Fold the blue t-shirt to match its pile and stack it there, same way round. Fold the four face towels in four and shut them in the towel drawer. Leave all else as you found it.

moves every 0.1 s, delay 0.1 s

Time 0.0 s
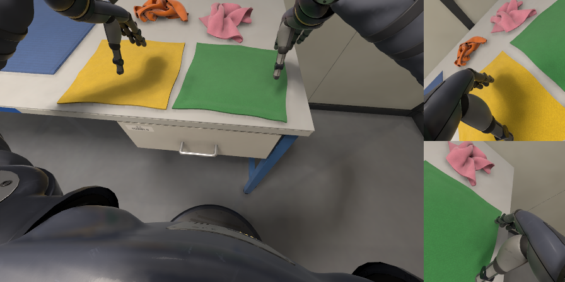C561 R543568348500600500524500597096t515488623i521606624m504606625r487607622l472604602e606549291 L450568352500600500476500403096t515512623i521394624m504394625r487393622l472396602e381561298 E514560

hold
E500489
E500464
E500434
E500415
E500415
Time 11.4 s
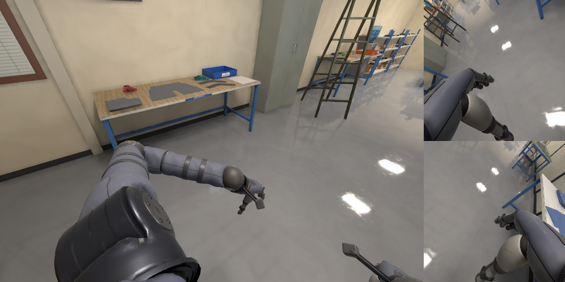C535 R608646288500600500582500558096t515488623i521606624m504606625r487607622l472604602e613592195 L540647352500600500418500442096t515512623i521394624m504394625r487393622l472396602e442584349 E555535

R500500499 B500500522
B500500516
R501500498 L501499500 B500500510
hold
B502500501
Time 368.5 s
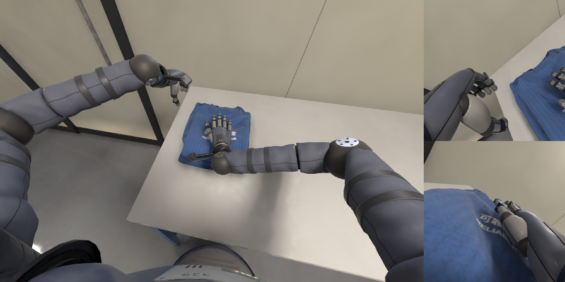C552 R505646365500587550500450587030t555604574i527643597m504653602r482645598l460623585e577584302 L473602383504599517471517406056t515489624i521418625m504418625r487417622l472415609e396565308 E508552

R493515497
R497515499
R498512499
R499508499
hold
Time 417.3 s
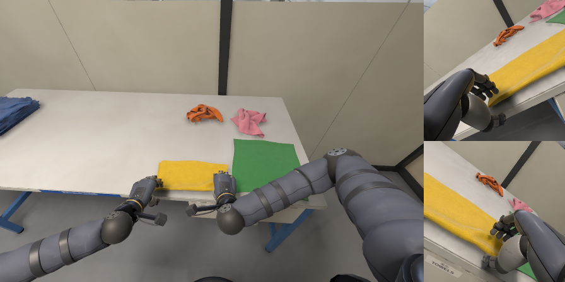C545 R506647334492593536502464593040t515519624i521574625m504575625r488575621l472577609e584588315 L452647328509593535499536407040t515480625i521426626m504426625r487425621l472423610e378596247 E490545

R500482497497500500500e503491503 L500482497497500500500
R500483497497500500500e503491503 L500482497497500500500
R500489498 L500489498
R500496500
hold
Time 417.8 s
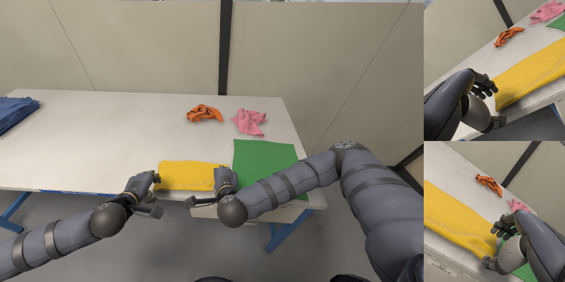C545 R506638332492595531502469595046t515517624i521577625m504578625r488578621l472580609e585584316 L452638327509595531499531405045t514483625i521423626m504423626r487423621l472420610e376592249 E490545

hold
L501499501
B500500493
L500500500 B500500480
R502500500 L501500500 B500500464
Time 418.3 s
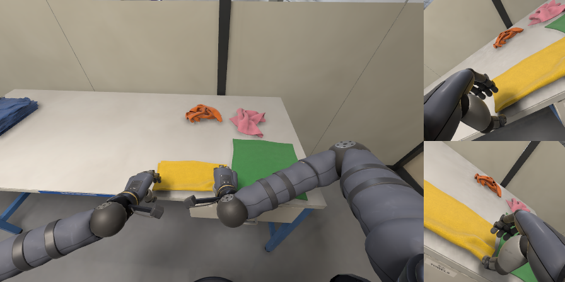C545 R507638332492595531502469595046t515517624i521577625m504578625r488578621l472580609e585583317 L452638327510595531499531405045t514483625i521423626m504423626r487423621l472420610e376592248 E490545

B500500452
B500500442
R501500499 L501500500 B500500434
L501500500500501500500 B500500429
B500500428
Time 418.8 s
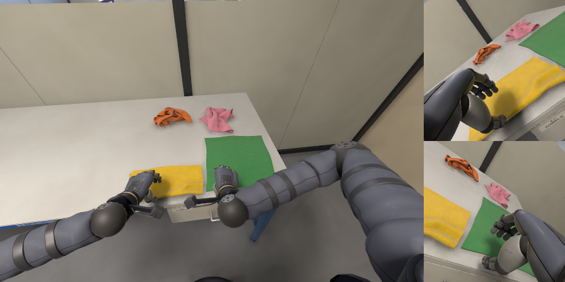C545 R507638332492595531502469595046t515517624i521577625m504578625r488578621l472580609e583583318 L452638327510595531498531405045t514483625i521423626m504423626r487423621l472420610e376592245 E490545

R501500500 B500500430
B500500434
B500500442
R499500500 B500500453
B500500466
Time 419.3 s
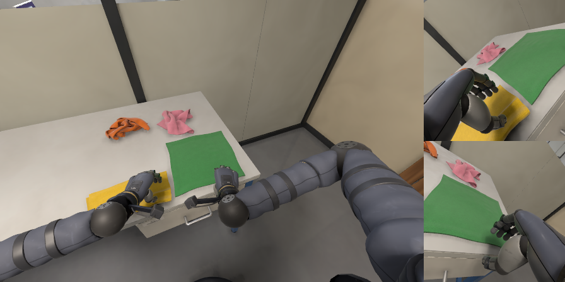C545 R507638332492595531502469595046t515517624i521577625m504578625r488578621l472580609e584583317 L452638327510595531498531405045t514483625i521423626m504423626r487423621l472420610e375592247 E490545

R498500500 B500500479
L498500500
L498500499500499500500
hold
hold
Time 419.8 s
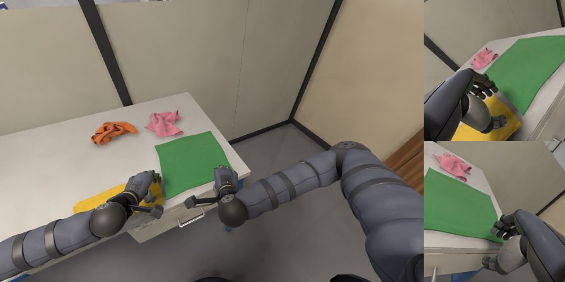C545 R507638332492595531502469595046t515517624i521577625m504578625r488578621l472580609e586584316 L452638327509595531499531405045t514483625i521423626m504423626r487423621l472420610e376592249 E490545

R500500500
hold
hold
R500500505500499500500 L501500503500499500500
R501500511499497500500t500499500r500501500l500501500 L502500507499497500500t501501500r500499500
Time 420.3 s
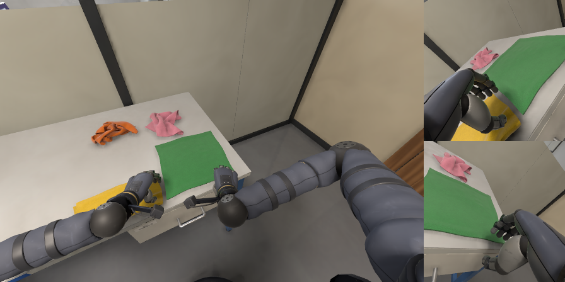C545 R507638332492595531501469595046t515517624i521577625m504578625r488578621l472580609e586584316 L452638327509595531499531405045t514483625i521423626m504423626r487423621l472420610e376592249 E490545

R502499517499495500500 L502500512499495500500
R502499523499494500500i500501500m500501500 L503500515498494500500t500502500i500499500m500499500r500499500l500499500
R501500529498493500500e513483500 L504500519498493500500t500501500
R501500534497492500500t501499500i500501500m500501500r500501500l500501500e513481500 L505500522498492500500t500501500i500499500m500499500r500499500l500499500
R502500536497491500500i500501500e512483499 L504500524497491500500
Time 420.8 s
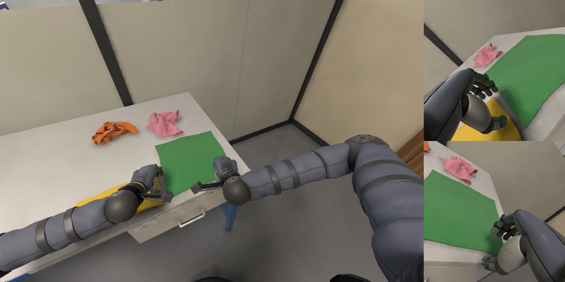C545 R507639345489596527491472596047t515516624i521578625m504578625r488578621l472580610e591578316 L454639335506596529509528404047t515484625i521422626m504422626r487422621l472419610e381595256 E490545

R502500536497491500500t500498500i500501500m500501500r500501500l500501500e510485499 L504500524497491500500t500501500i500499500m500499500r500499500l500499500
R502501536497491500500i500501500e506486500 L504501523497491500500
R501501536497491500500i500502500m500501500r500501500l500501500e502486502 L504501524497491499500t500502500i500498500m500498500r500498500l500498500
R501502536496491499500t500499500i500501500m500501500 L503502525497491499500
R500503536496492499500t500498500i500502500m500502500r500502500l500502500 L503503525496492499500t500502500i500498500m500498500r500498500
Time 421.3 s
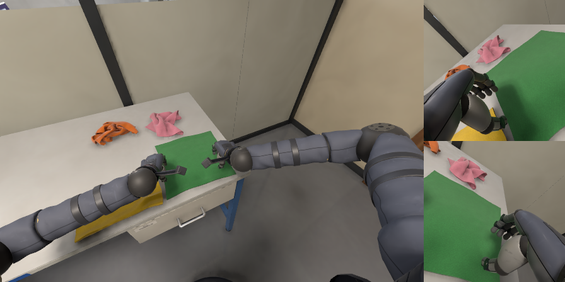C545 R507639364486597519474478594050t515514624i521580625m504579625r488580621l472582610e595569316 L455639348503597523526522406050t515486625i521421626m504420626r487420621l472418610e391599268 E490545

R500504536496492499500 L502504525496492499500
R499506535495493498500t500498500i500502500m500502500r500503500l501502500 L501506525495492498500t500502500i500498500m500498500r500498500l500498500
R496508534494494498500e475487513 L498509526494494497500e516497517
R494511531494495498500e469489514 L496511525494496497500e513495515
R494515523495498498500 L495516518495498498500
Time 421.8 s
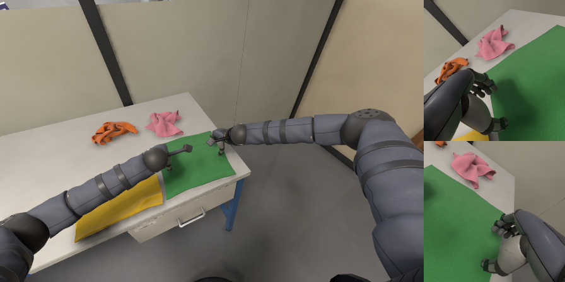C545 R506643383488599507461489591055t515512624i521582625m504582625r488583621l473585610e586563321 L455643362504599514539511409055t515488625i521418626m504418626r487417621l472415610e401600278 E490545

R496518512497500498500 L496519510497499499500
R498516505498500499500 L498517505498500499500
R500512502 L500512502
R501507501 L499506501
R500502500 L499502500
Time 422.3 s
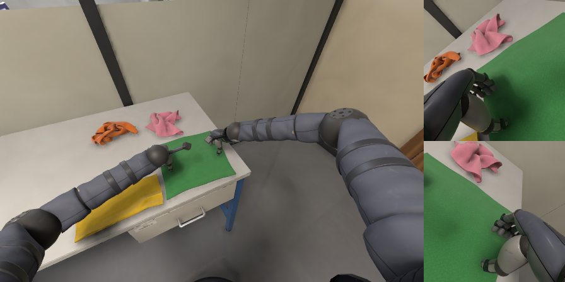C545 R505651388490599501460495591055t515512624i521582625m504582625r488583621l473585610e577565324 L454652366506599509540505408055t515488625i521418626m504418625r487417621l472415610e405601280 E490545

hold
hold
R500502499 L500501500
R500504500 L500503500
R500504500 L500504500
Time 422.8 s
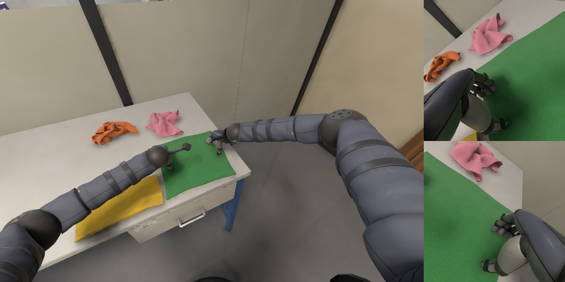C545 R505652388490599502460494591055t515512624i521582625m504582625r488583621l473585610e577566324 L454652366506599509540506408055t515488625i521418626m504418625r487417621l472415610e405601280 E490545

R500503500 L500503500
R500503500 L500503499
R500504500 L500504499
L500504500
Rt500501500r500496500l500497500 Lt500499500r500503500l500503500
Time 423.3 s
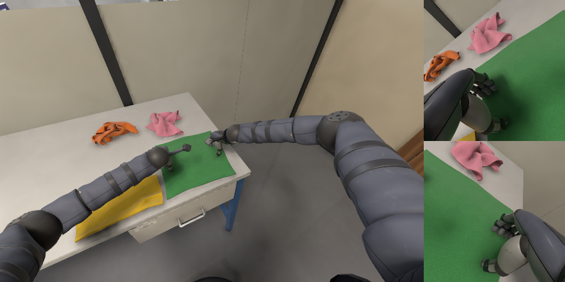C545 R505653389490599502460494591055t515512624i521582625m504582625r488583621l473585610e576567324 L454653367506599509540506408055t515488624i521418626m504418626r487417621l472415610e406601280 E490545

Rt501506500i500497500m500498500r500493500l500494500 Lt501494500i500503500m500502500r500506500l500506500
Rt501513499i500493500m500497500 L500504500t501487498i500507499m500504499
Rt502524496i499488499m500494499 Lt502476496i500512499m500507499
Rt502532492i499483497m500490498r500497500l500497500 Lt503468492i499517497m500510498r500504500l500504500
R500502501501500500500i500486497m500489498r500495500l500494500 L500502500501499501500i499514497m500510498r500506500l500506500
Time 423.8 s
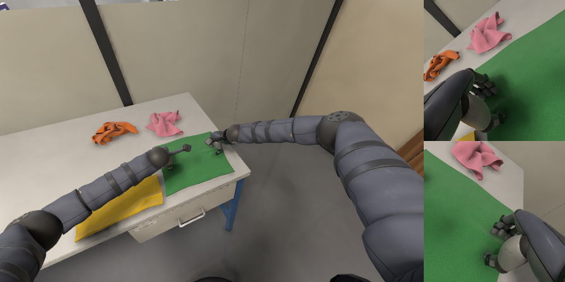C545 R505654388490599502460494591031t516529622i521572625m504578625r488576621l473579610e576567324 L454654367506599509540506408030t516471622i521428625m504423625r487423621l472421610e406601280 E490545

R500501500t501510497m500491499r500492500l500492500 Lt500490497i500509498m500509499r500508500l500508500
Rt499497502i500497500m500495500r500492500l500492500 Lt499503502i500502500r500508500l500508500
Rt499494503i500499501m500497501r500494500 L500501500t498507504i500500501m500504501r500506500
R500500500501500500500t499492503i500501501m500499501r500498500l500498500 L500501500501500500500t498509504i500498501m500501501r500502500l500502500
Rt498485505i500504502m500500502r500502500l500502500 Lt498511504i500496502m500500501r500499500l500499500
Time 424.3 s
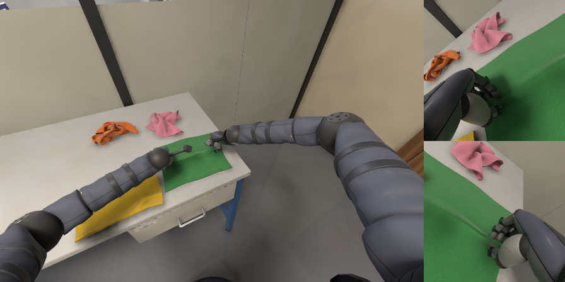C545 R505654388490599503460493591011t516539620i521563624m504567624r488566621l473568610e576567324 L454654367505599510541507409010t517460621i520437623m504433624r487434621l472432610e406602280 E490545

Rt498485504 Lt499512503i501496502m500499501r500498500l500498500
R501501500500500501500t499491503i500501501m500499501r500499500l500499500 Lt499508502i501499501m500502501r500501500l500501500
Rt500502500i500498500r500494500l500494500 Lt500501501m500500501r500504500l500504500
Rt501510498i500495499m500498499 L499502500500500501500t500494499i500503499m500501499
R500503500501500500500t502518495i500491497m500496498r500496500l500496500 L499502500501500501500t501485496i499508498m500503498r500503500l501503500
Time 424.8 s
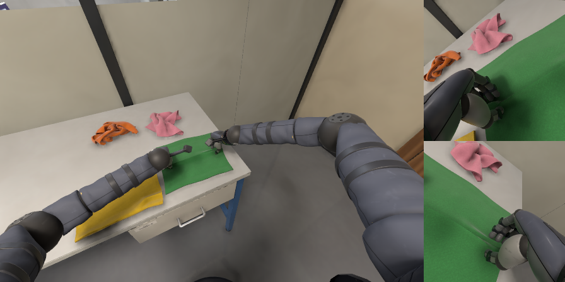C545 R505653389489599504460492591021t515530624i521565625m504567625r488564621l472566610e577568324 L454653367505599511540508409019t516468623i521434625m504433625r487435621l472433610e406602280 E490545

R500502500t502521493i500489497m500494498r500498500 Lt502478492i499512497m500506498r500502500
Rt502522491i500488496m500493498l500498500 Lt502478490i499512496m500507498l500501500
Rt502520491i499488496m500493498r500498500 L500500500t502481491i500512496m500507498r500502500l500502500
R500500500501501500500t502521490i499487495m500493498r500497500l500498500 Lt502482491i500512495m500507498r500502500
Ri499486495l500498500 L500500500501500500500i499513495r500502500l500502500
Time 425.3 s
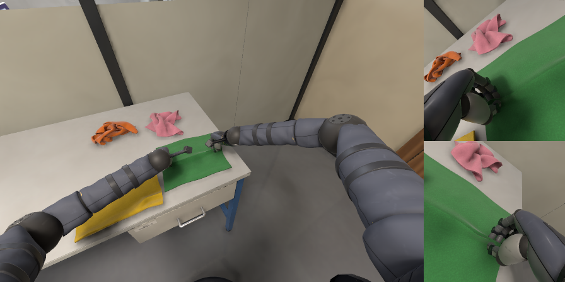C545 R505654388489599505460491591004t516542621i521561624m504562624r488561621l472562610e577568323 L454654366504599512540509409003t517456620i521439624m504436624r487438621l473436610e406602279 E490545

R501499500t502521489m501493498r500498500l500498500 L500499500t502482491m501507498r500502500l500502500
R501499500500500501500i499485495l500498500
Rt502522490r500499500 Lt502482491
R500499500501500500500m500493498r500499500 L499499500501500501500t502481491i500514495m500507498
Rt502523489i500484494r500498500l500499500 Lr500501500
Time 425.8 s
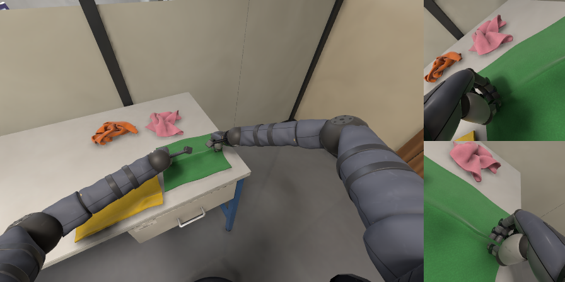C545 R505653388488599506460490591003t516542622i520561625m504561624r488558621l472560610e578569323 L454653366504599513540510409002t517455620i520439624m504437624r488441621l473439610e406602279 E490545

Ri500483494m500492497l500498500 L500500500500500500500i500515495l500501500
Rt503523488r500498500 Lt502481491m500507498r500502500l500502500
Lm500507497
R500499500i499482494m500492497 L500499500t502480490i499516494m501508497
Li499517494
Rt502524488m501492497r500499500l500499500 Lr500501500
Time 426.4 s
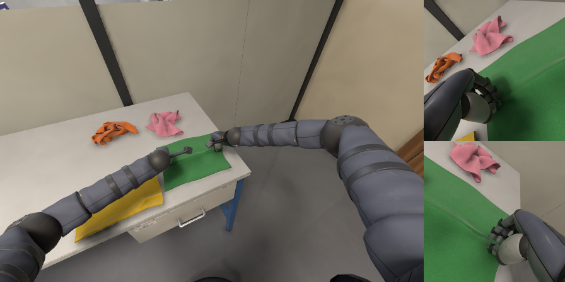C545 R505653388488599507460489591003t517542622i521560625m504560625r488556622l472558610e579569323 L454653366504599513540511409001t517454621i521438625m504439625r487442622l473440610e406602279 E490545

Rt502525488i499482493m501491497r500498500 Lm500507497l500501500
hold
Rl500499500
Rt502526487i499481493m500491496 L500499500
R499497500 L500497500r500501500
R499493501r500499500 L500493501
R499489501e501491501 L500489501501500500500m500508497
R499486502501500501500l500499500e502489501 L499486502
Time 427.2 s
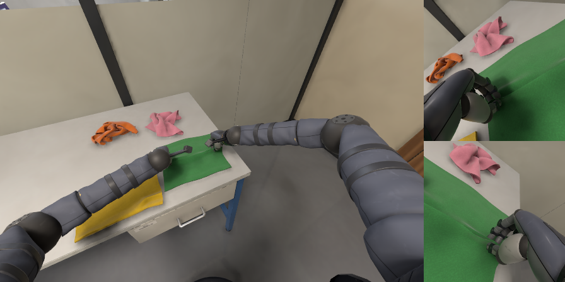C545 R505651388488599507460489591003t517542623i522560626m504560625r488554622l472556610e579568323 L454651366504599513540511409001t517455621i521438625m504439625r487443622l473441610e405602279 E490545

R499482502 L499483503501500501500t502479489i499518494
R498479503501500501500 L499479503501500501500e496490506
R498478504 L499478504l500501500
R498478504501499500500 L498478504501500501500t502478489i499518493r500501500
R497478505502499500500 L499478505
